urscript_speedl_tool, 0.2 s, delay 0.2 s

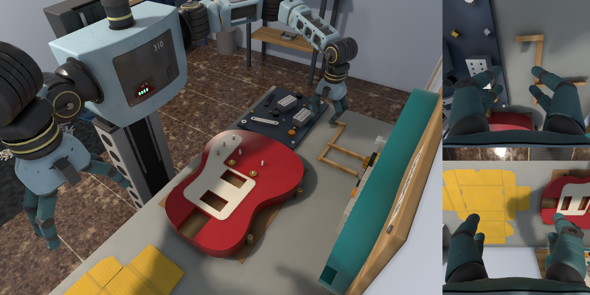R -245 363 253, 0 100 0, 60 0 80, 112, tips 19 -66 131, 19 66 131, -19 66 131, -19 -66 131. L 304 611 745, 0 100 0, 73 0 -68, 46, tips 18 31 131, 19 -31 131, -19 -31 131, -19 31 131. Base. Camera 684, -5 71 71, 100 7 0

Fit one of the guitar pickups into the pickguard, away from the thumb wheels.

speedl(in_tool([-0.016, 0.000, 0.004, 0.00, 0.00, 0.00]), a=5) # right
rq_move(0) # right
set_thumb([0.000, 0.000, 0.000]) # right
set_index([0.000, 0.000, 0.000]) # right
set_middle([0.000, 0.000, 0.000]) # right
set_ring([0.000, 0.000, 0.000]) # right
speedl(in_tool([0.001, 0.012, 0.006, 0.00, 0.00, 0.00]), a=5) # left
rq_move(147) # left
set_thumb([0.000, 0.000, 0.000]) # left
set_index([0.000, 0.000, 0.000]) # left
set_middle([0.000, 0.000, 0.000]) # left
set_ring([0.000, 0.000, 0.000]) # left
set_base([-0.083, 0.000, 0.00])
